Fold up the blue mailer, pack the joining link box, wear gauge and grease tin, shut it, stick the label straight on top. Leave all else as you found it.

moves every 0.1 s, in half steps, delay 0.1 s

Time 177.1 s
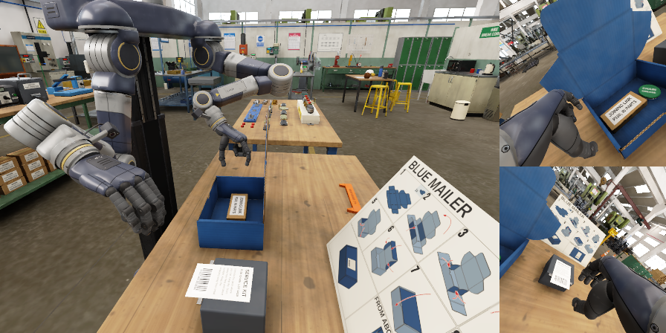C525 R454571340529595486590468470035t515522624i521572625m505572625r487572622l473574609e405578411 L490588446505597476405512529044t516494622i515415620m506456575r490460566l478461560e530525495

L537498576524496498500t500490489i500503493e522460552
L552492561530488497500t500495494i500503498e521456550
L564488547532484496500e514454547
L576488534526484497500t500499499i500501499e510448552
L582490521516488500500t501496499i501503499m500500498r500500498l500500499e510442568
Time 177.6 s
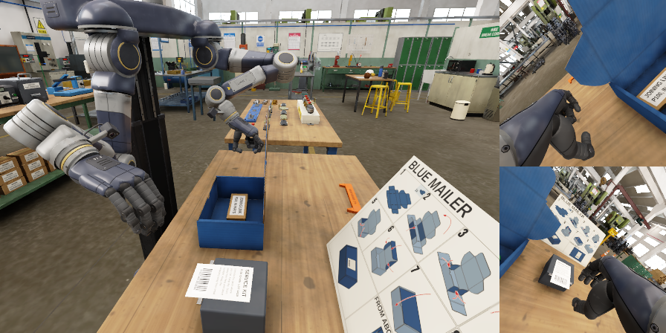C525 R454571340529595486590468470035t515522624i521572625m505572625r487572622l473574609e405578411 L502588465507600498404507527026t516482606i516425607m506456575r490460566l478461560e535514509

Re501500502 L590490510506492506500t500499500i500501500m500500499r500499500l501500500e502438588
L598492503493494513500t500497500i500504500m500500499r500500499l501500499e492440607
L604492498486496519500t500501501i499499501m500500501r500500501l500500501e482444617
L608492493480498522500i500498501e474454606
L609494491478500523500e473470579
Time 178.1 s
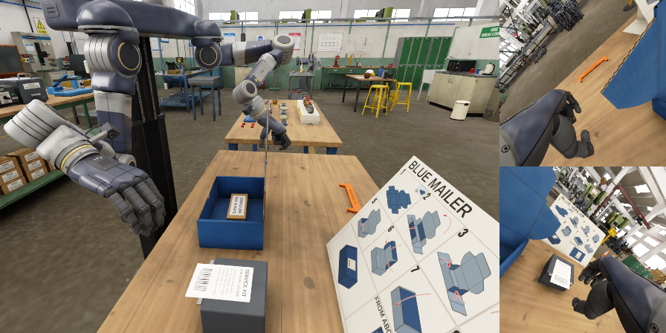C525 R454571340529595486590468469035t515522624i521572625m505572625r487572622l473574609e405578411 L527586468498600501402498519022t516479606i517428607m506456573r490460565l479461559e534498534

L609496486481500520500i500499500e481480549
L605496479485498515500e494492515
L599498473e506502485
L592506468e514514467
L585518463e518526454
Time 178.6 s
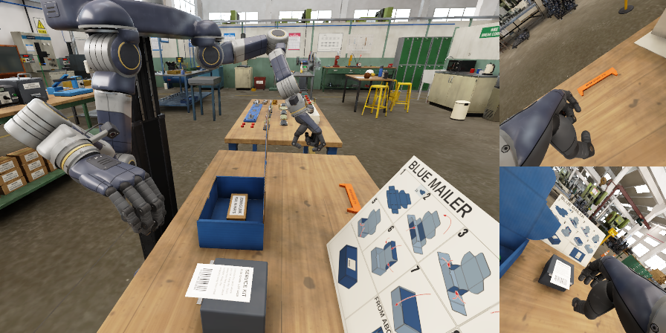C525 R454571340529595486590468470035t515522624i521572625m505572625r487572622l473574609e405578411 L556585463482598488403485520024t516480607i516425608m506456574r490460566l478461560e531493543

L580530459502500495500e520534441
L575542454504500491500e520546428
L571548447507498487500e517552415
L566554441510498485500e509556404
L559558438513500482500e500556393
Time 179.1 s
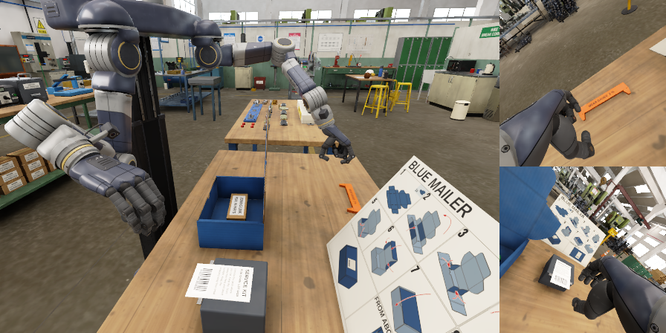C525 R454571340529595486590468469035t515522624i521572625m505572625r487572622l473574609e405578411 L579594451487599490402489519024t516480607i516425608m506456574r490460566l478461560e536503527

L556564435514500481500
L541550450511500483500
L517522477
L501504497
hold
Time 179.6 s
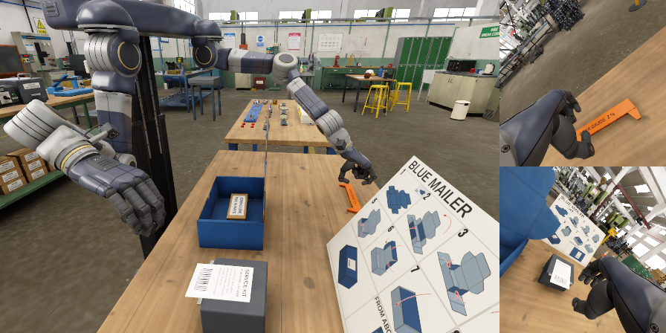C525 R454571339529595486590468469035t515522624i521572625m505572625r487572622l473574609e405578411 L592607437499600500402499518025t516480607i516425608m506456574r490460566l478461560e534516504

hold
hold
hold
L497498499
hold
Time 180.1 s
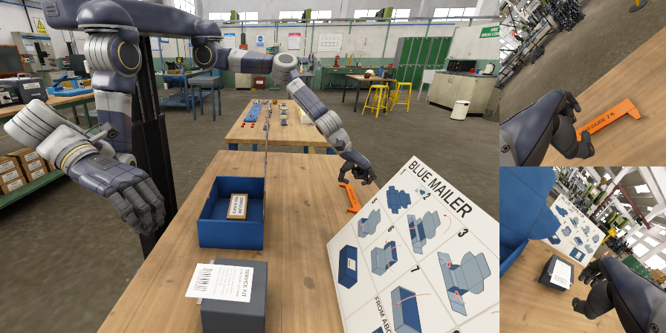C525 R454571339529595486590468469035t515522624i521572625m505572625r487572622l473574609e405578411 L592607437500600500402500518025t516480607i516425608m506456574r490460566l478461560e534516504

hold
hold
L496518497
L495536491
L493542492
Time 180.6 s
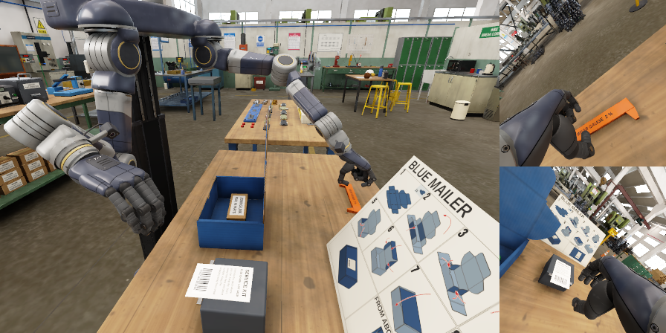C525 R454571340529595486590468469035t515522624i521572625m505572625r487572622l473574609e405578411 L591611436500600500402500518025t516480607i516425608m506456574r490460566l478461560e533520502

L495534496
L496530500
L496526502
L499522503e492516486
L499518503e494512485
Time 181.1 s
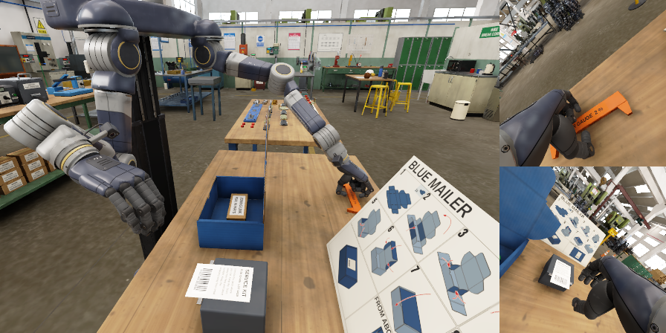C525 R454571340529595486590468469035t515522624i521572625m505572625r487572622l473574609e405578411 L591618435500600500402500518025t516480607i516425608m506456574r490460566l478461560e531525499

L498510501
hold
hold
hold
Lt501496500i501504501
hold
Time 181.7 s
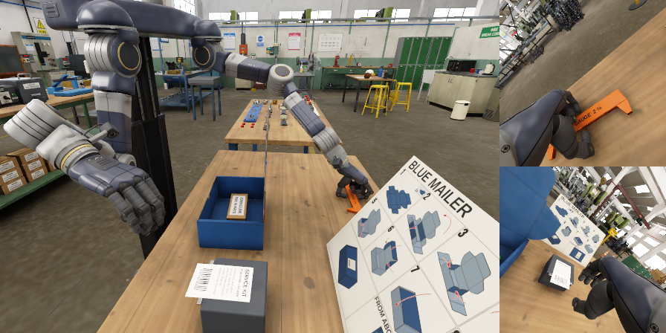C525 R454571340529595486590468470035t515522624i521572625m505572625r487572622l473574609e405578411 L591620435500600499402500518024t516480606i517426607m506456574r490460566l478461560e530526497

Lt500495500i500504501
Lt500497500i500504501
Li500504501
Lt500498500i500504501
Lt501498500i501504501
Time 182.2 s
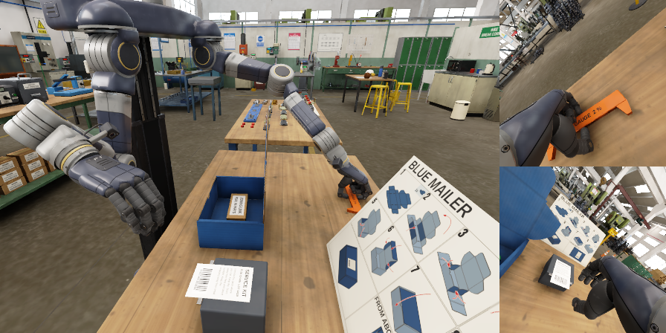C525 R454571339529595486590468469035t515522624i521572625m505572625r487572622l473574609e405578411 L591620435500600499402500518015t517474606i517433607m506456574r490460566l478461560e530526497

Lt501497500i501504501
Lt500499500i500500501
Lt500499499i500501499m500500499r500500499l501500499
Lt500497498i500504498m500500497r500500497l501500497
Lt500495498i500506498
Lm500500497r500500497l501500497
Lt500495499i501506499m500500497r500500497l501500497
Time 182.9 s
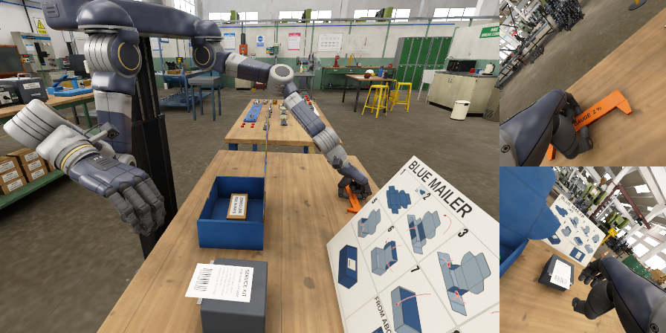C525 R454571339529595486590468469035t515522624i521572625m505572625r487572622l473574609e405578411 L591620435500600499402500518012t517472606i518435607m506456571r490460563l479461557e530526497

Lm500500497r500500497
Li501507498m500500497r500500497l500500498
Lm500500497r500500497l500500498
L496498505
L496490505m500500497r499499498l500499498
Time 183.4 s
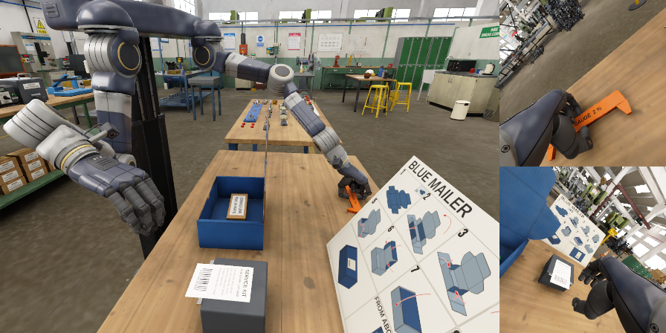C525 R454571339529595486590468469035t515522624i521572625m505572625r487572622l473574609e405578411 L591620435500600499402500518012t517472607i518435607m506456566r491460559l479461553e530526498

L497482504
L501476502
L498476501t500495497m500499498r500499499l500499499
L498476501
L498480501
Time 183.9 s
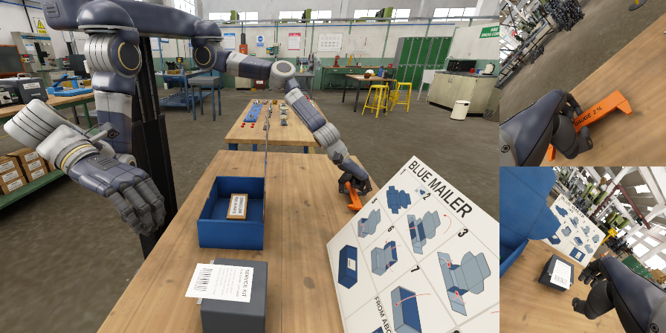C525 R454571339529595486590468470035t515522624i521572625m505572625r487572622l473574609e405578411 L591616435500600500402500518012t517472607i517435608m506455563r490459557l479459552e531523499

Lr500499499l500499499
hold
hold
L491496509500504500500
L485494518499508503500
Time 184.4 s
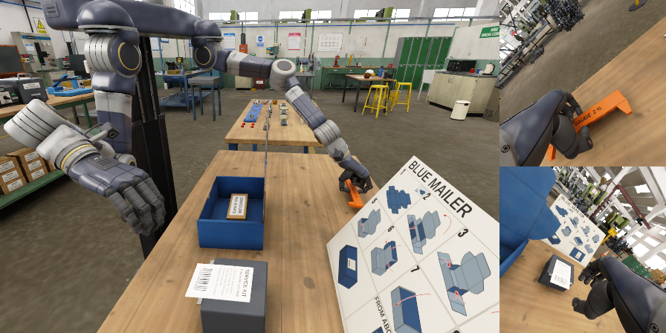C525 R454571339529595486590468469035t515522624i521572625m505572625r487572622l473574609e405578411 L591614435500600500402500519012t517472607i517435608m506455562r490458556l478458551e532522500

L479490528498514505500
L469490535497520506500e514476554
L460488547496526509500e513470570
L453484555497530511500
L443482563497530511500e500488600
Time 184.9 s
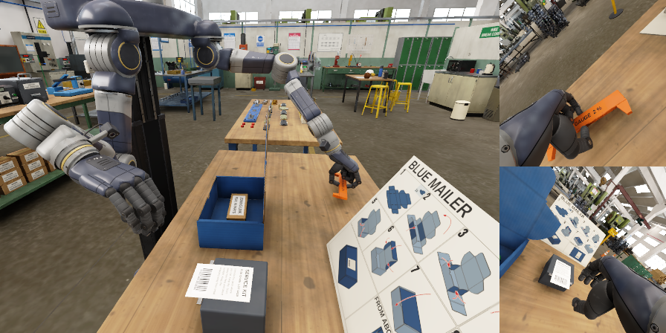C525 R454571339529595486590468469035t515522624i521572625m505572625r487572622l473574609e405578411 L583612445494600498407495536012t517472607i517435608m506455562r490458556l478458551e535516513

L434480566498528508500
L428478569503520505500
L424476569509512504500
L421476568514508504500e489460554
L418478568515508503500e489458542
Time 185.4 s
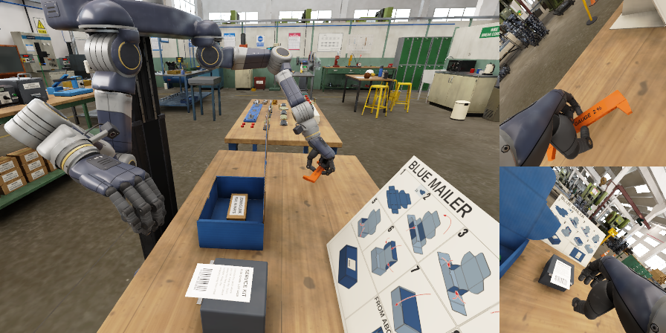C525 R454571340529595486590468469035t515522624i521572625m505572625r487572622l473574609e405578411 L564606463489599503416489553012t517472607i517435608m506455562r490458556l478458551e533510538

L417476566517506502500e486464537
L417474561517506502500e486464533
L418474554515504503500e487470526
L417474543511502503500e487476526
L412474527505500502500e489486522
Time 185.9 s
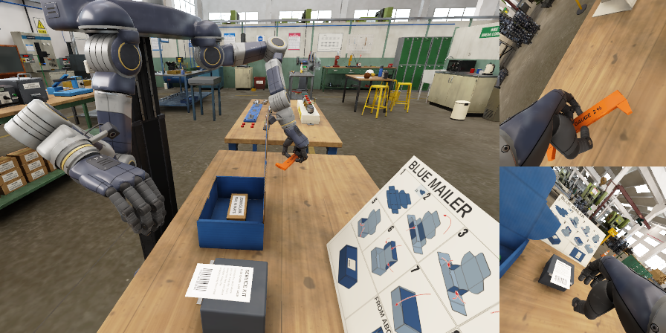C525 R454571340529595486590468470035t515522624i521572625m505572625r487572622l473574609e405578411 L540599480487598518419480555012t517472607i517435608m506455562r490458556l478458551e528499551

L411472512503498501500e493502513
L406470495498494501500e502510499
L403468480496490502500
L405468468496490502500
L406470458496488502500
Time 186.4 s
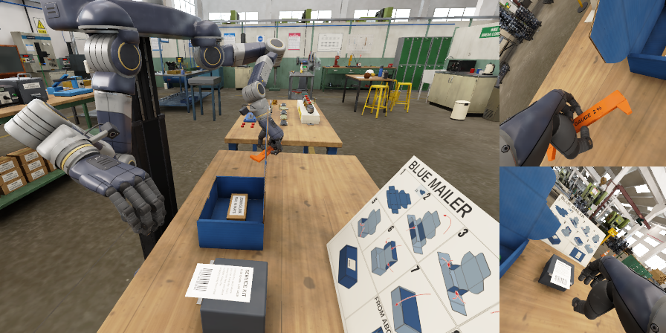C525 R454571340529595486590468470035t515522624i521572625m505572625r487572622l473574609e405578411 L517592479486598516416480551012t517472607i517435608m506455562r490458556l478458551e528502552

L410472451496486500500e530554406
L413474445496486500500e525560384
L420476437495486498500e518554367
L428480430493484499500e505542358
L443486424492484498500e488538365
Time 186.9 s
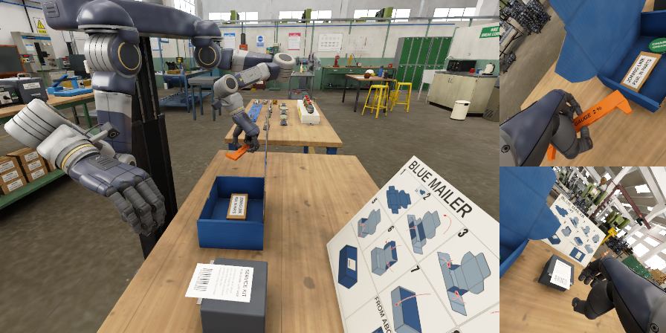C525 R454571340529595486590468469035t515522624i521572625m505572625r487572622l473574609e405578411 L494585463485598508410483540012t517472607i517435608m506455562r490458556l478458551e535516525

L458492423493484495500e480536385
L470496421490484494500e473528401
L479500416487484493500e469522414
L485502410485482493500e466518421
L492502406483482489500e463512424
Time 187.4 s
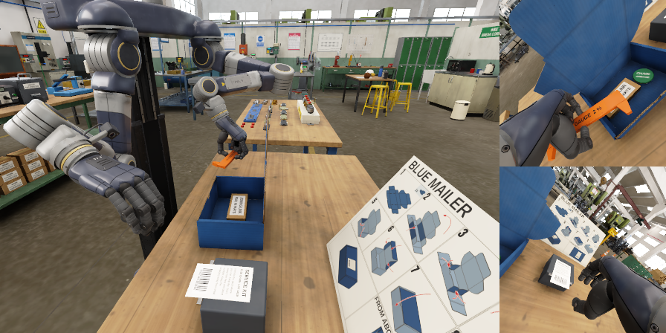C525 R454571339529595486590468470035t515522624i521572625m505572625r487572622l473574609e405578411 L485584437490599495404492525012t517472607i517435608m506455562r490458556l478458551e528526490

L499502402482482487500e462508430
L505504401482482487500e458508436
L512508402481482486500e459504442
L519508410482484487500e464498451
L514504447487490493500
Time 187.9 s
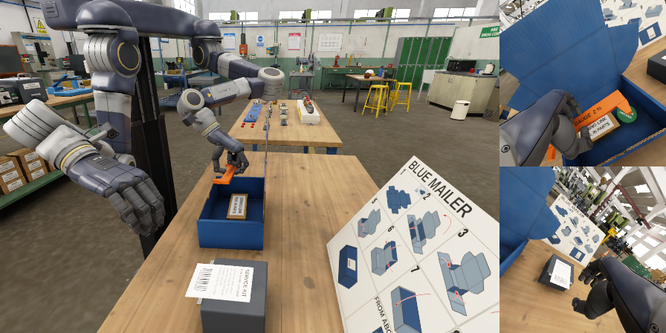C525 R454571339529595486590468469035t515522624i521572625m505572625r487572622l473574609e405578411 L487586412503598480401505510012t517472607i517435608m506455562r490458556l478458551e518527475

L507500483
L501498502
hold
L500498504499500498500
hold
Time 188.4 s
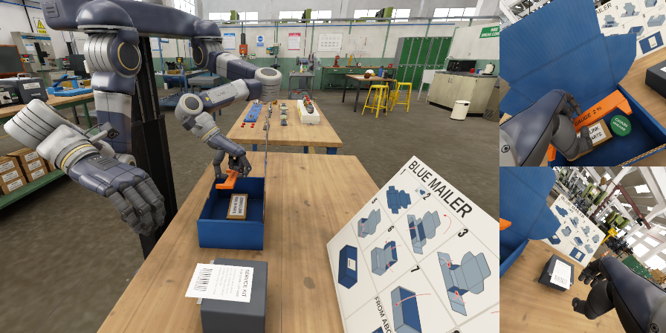C525 R454571340529595486590468470035t515522624i521572625m505572625r487572622l473574609e405578411 L489586407505597477400507507012t517472607i517435608m506455562r490458556l478458551e516527472

L503518501507500501500
L512552498521500505500
L517572498526500506500
L512574498524500507500e481520490
L506566499519500506500e480516488
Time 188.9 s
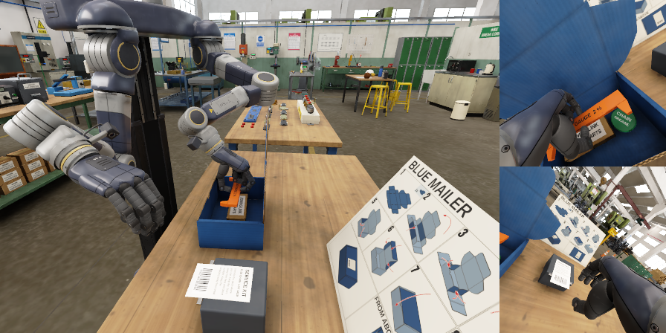C525 R454571339529595486590468469035t515522624i521572625m505572625r487572622l473574609e405578411 L491600407502600493400502507012t517472607i517435608m506455562r490458556l478458551e512532470

L503556501513500502500e482518492
L501542502507502501500e485516494
L500532504t500496498i502507496r500499500
L499522503
L499514503
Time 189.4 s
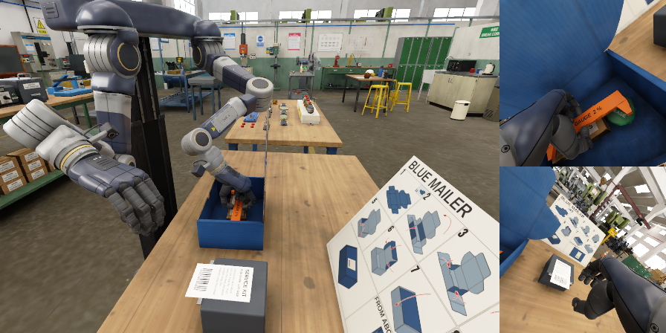C525 R454571339529595486590468470035t515522624i521572625m505572625r487572622l473574609e405578411 L492612407500600500400500508012t517472607i518435608m506455562r490457556l478458551e508536469

L501506502
hold
hold
L499498503
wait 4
L500498504
hold
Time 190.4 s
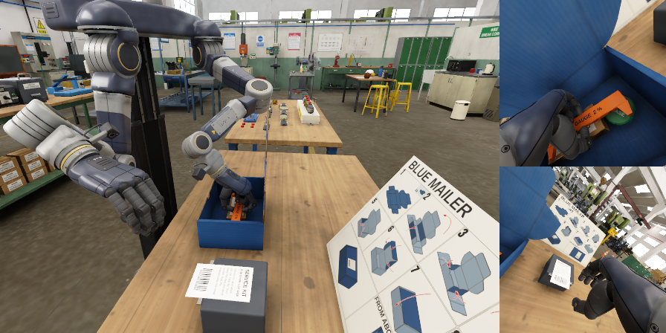C525 R454571339529595486590468469035t515522624i521572625m505572625r487572622l473574609e405578411 L492613407500600500400500508012t517472607i519435608m506455562r490457556l478458551e508537469

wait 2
Lt500498499i500504498
Lt500501500i500501500
Lt500502500i500499500
Lt500503500i500497500
Lt500504501i500496500
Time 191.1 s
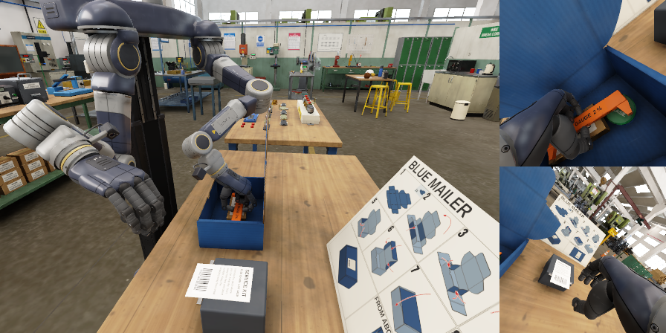C525 R454571339529595486590468469035t515522624i521572625m505572625r487572622l473574609e405578411 L492613407500600500400500508014t517474607i518434608m506455562r490457556l478458551e508537469

Lt499507500i499492500m500501503r500501502l500501501
Lt499507500i499492500m500501506r500503503l501502505
Lt499505499i499494500r500502506l500501504
Li499497500m500500506l501502504
Li499499500m500500506r500500503l500501504
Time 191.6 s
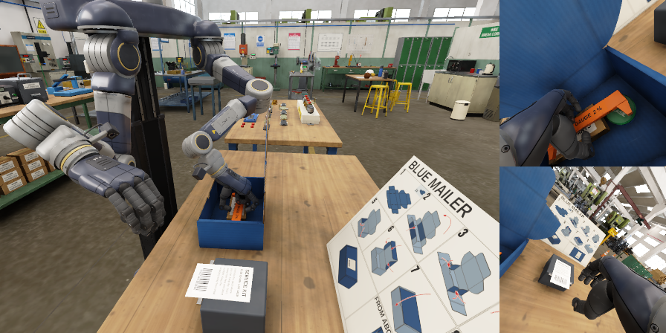C525 R454571339529595486590468469035t515522624i521572625m505572625r487572622l473574609e405578411 L492613407500600500400500508026t516482607i517425608m506456568r490460560l478460554e508537469

Lr500500502l501501504
Lr500500502
Lm500500501r500500502
Lr500500502
hold
L499492503
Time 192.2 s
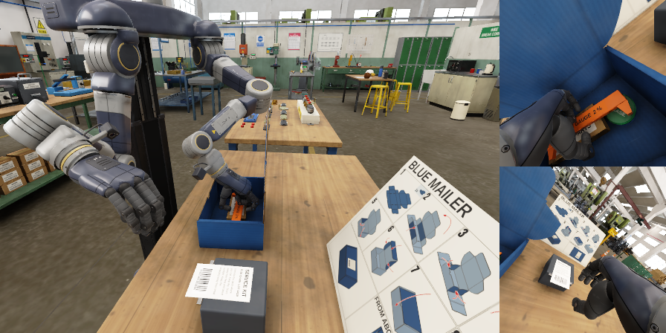C525 R454571339529595486590468469035t515522624i521572625m505572625r487572622l473574609e405578411 L492613407500600500400500508027t516482606i516424608m506456574r490460565l479461559e508537469

L499482503
L499468503
L499458503
L496442505493498499500e517474502
L489424508485498497500e524466507
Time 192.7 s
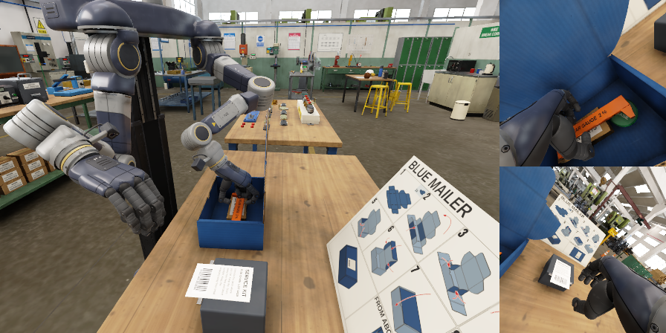C525 R454571339529595486590468469035t515522624i521572625m505572625r487572622l473574609e405578411 L492605407500600499400501508027t516482606i516424608m506456574r490460565l479461559e510534469

L482418517478500494500e525472512
L475422525476500493500e521480514
L465428533475500496500e515486510
L454436541477500496500e506492503
L459454538483500498500e500500500
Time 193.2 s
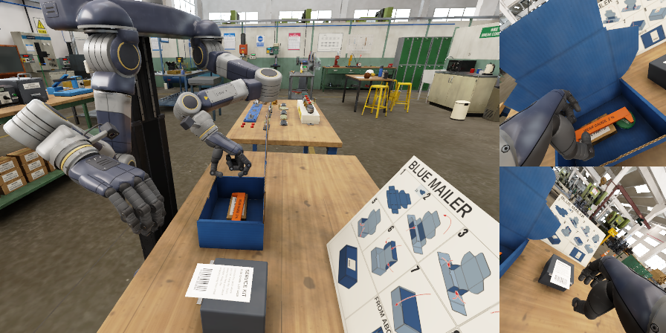C525 R454571339529595486590468469035t515522624i521572625m505572625r487572622l473574609e405578411 L484583413505597476400507507027t516482606i516424608m506456574r490460565l479461559e516527472

L479480520
hold
hold
hold
B499498501
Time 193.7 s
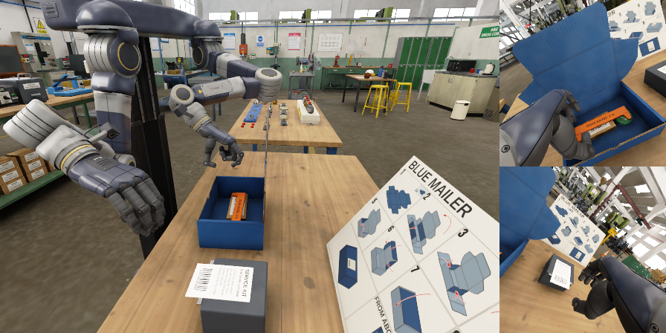C525 R454571339529595486590468469035t515522624i521572625m505572625r487572622l473574609e405578411 L482580415505596473400507507027t516482606i516424608m506456574r490460565l479461559e516528472

L497498504 B495493505
B489485510
B483476516
B478469521
B474462525
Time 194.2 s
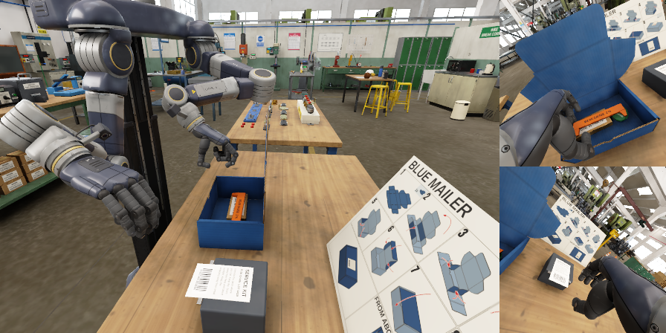C525 R450571336530595487591468474035t515522624i521572625m505572625r487572622l473574609e398578405 L474580413506596473400507502027t516482606i516424608m506456574r490460565l479461559e506528471

B470456529
B467451532
B465448535
B464445536
B462443537
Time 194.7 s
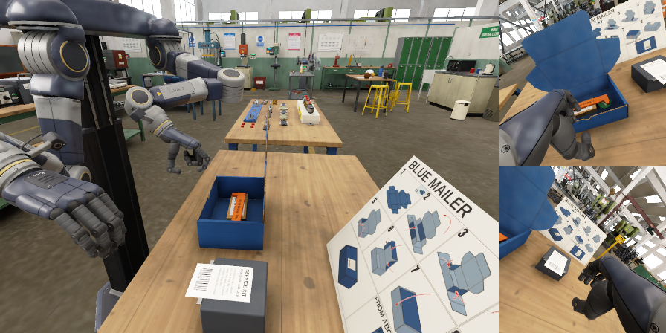C525 R441571325531595490593468484035t515522624i521572625m505572625r487572622l473574609e383578390 L456580405509596474401507491027t516482606i516424608m506456574r490460565l479461559e485528467

B462443538
B463445537
B464447535
B466450533
B470455531
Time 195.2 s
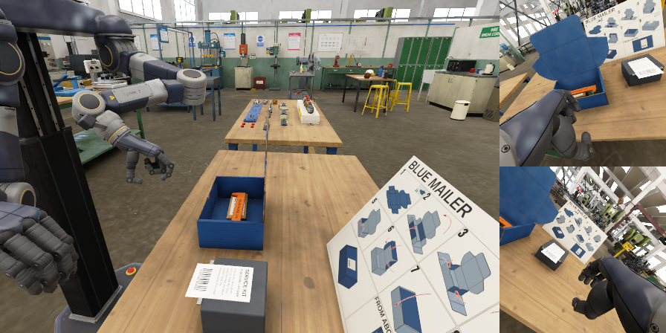C525 R431571310532595495595468497035t515522624i521572625m505572625r487572622l473574609e365578367 L435580391513596476403507477027t516482606i516424608m506456574r490460565l479461559e455528457

B473461527
B477467522
B482474517
B488482512
B493490506
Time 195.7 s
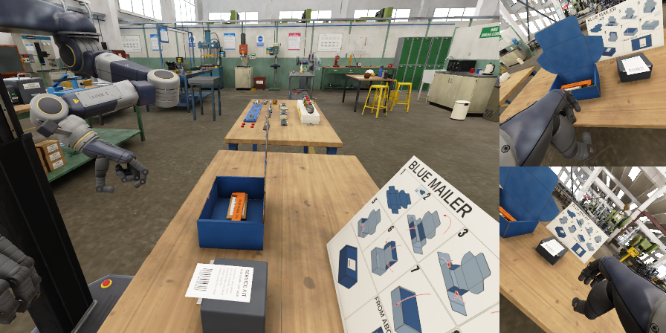C525 R426571300533595498594468505035t515522624i521572625m505572625r487572622l473574609e354578349 L423580381515596477405508469027t516482606i516424608m506456574r490460565l479461559e434528448

hold
hold
hold
hold
hold
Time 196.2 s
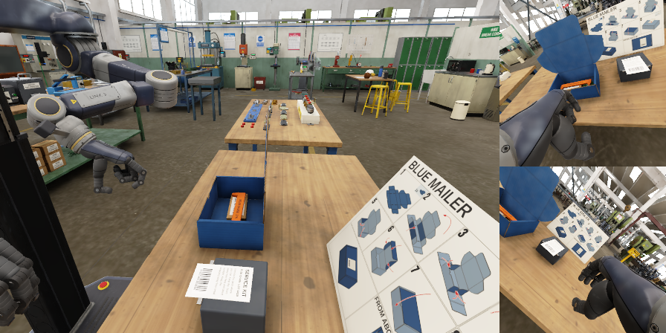C525 R426571301532595498595468506035t515522624i521572625m505572625r487572622l473574609e354578348 L423580382515596477405507469027t516482606i516424608m506456574r490460565l479461559e433528447

hold
hold
hold
hold
R498508501e500508500 L498508501e500508500
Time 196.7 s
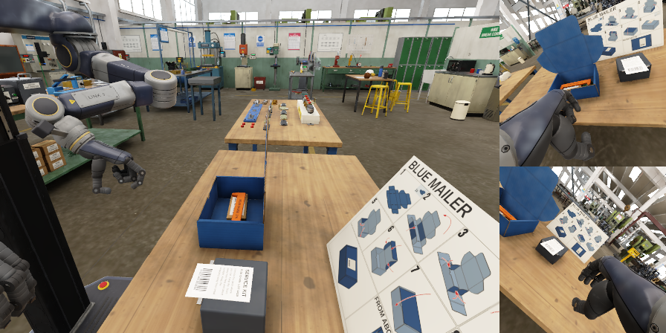C525 R426571300532595498594468506035t515522624i521572625m505572625r487572622l473574609e354578348 L423580381515596477405507469027t516482606i516424608m506456574r490460565l479461559e433528447

R498524501e500524500 L498524501e500524500
R496536502e500538500 L496536502e500538500
R499538503e501542497 L498538501e500542500
R499530503e500536496 L499532503e500534500
R498516501e500520496 L499516503e500518500
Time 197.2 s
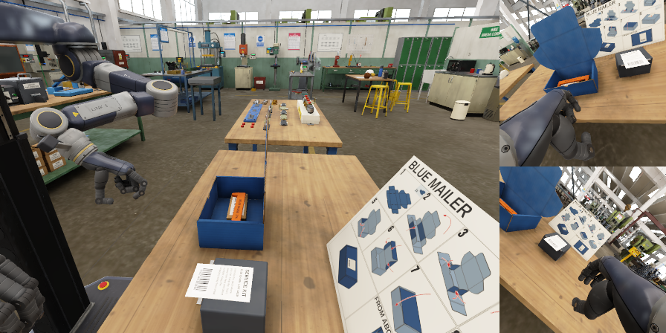C525 R426580300532595498595468506035t515522624i521572625m505572625r487572622l473574609e354587348 L423589381515596477405507469027t516482606i516424608m506456574r490460565l479461559e433537447

R496502502
hold
hold
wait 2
Lt500501502i500498503m500500502r500500501
Lt502506510i500491512m499498516r499501506l500500502
